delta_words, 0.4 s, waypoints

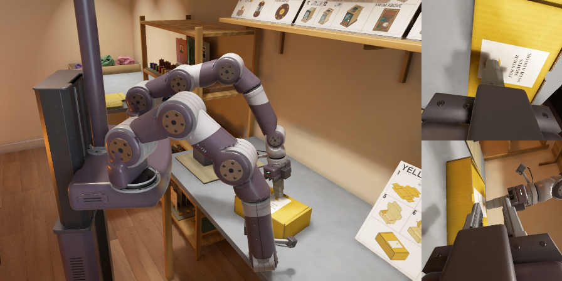R 161 627 883, 8 6 99, 0 -100 6, 37. L 257 658 1033, 14 99 -2, -75 9 -66, 0. Base. Camera 756, 1 40 92, 100 -2 0

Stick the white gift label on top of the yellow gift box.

R left 11 up 28 near 17 ccw 1 open 1 L left 20 down 15 near 17 tipleft 3 open 1 B500500500
